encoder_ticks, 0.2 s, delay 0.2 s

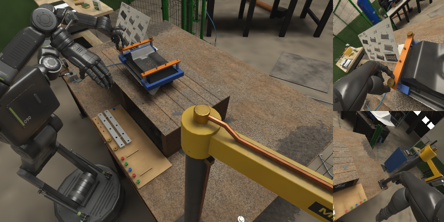R joints 130 3 -80 72 -90 101 -111, 429 71 639, 0 0 -100, 100 0 0, 96, tips 15 -12 123, 21 106 124, 4 106 125, -13 107 122, -28 104 102. L joints 50 131 -57 116 75 -82 98, 151 659 397, 1 1 -100, 19 -98 -1, 2, tips 1 -35 125, 30 -60 126, 7 -44 75, -10 -41 67, -21 -40 60. Torso joints 378. Base. Camera 885 -399 1090, -27 63 -73, 94 33 -5
3527,2077,1139,2862,1021,3194,786,96,15,-12,123,21,106,124,4,106,125,-13,107,122,-28,104,102,2612,3537,1397,3371,2898,1115,3168,2,1,-35,125,30,-60,126,7,-44,75,-10,-41,67,-21,-40,60,378,0,0,2048

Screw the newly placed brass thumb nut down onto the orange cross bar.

3527,2077,1138,2861,1021,3194,786,96,15,-12,123,21,106,124,4,106,125,-13,107,122,-28,104,102,2612,3537,1397,3372,2898,1115,3167,15,9,-25,125,22,-69,126,7,-44,75,-10,-41,66,-21,-40,59,378,0,0,2048
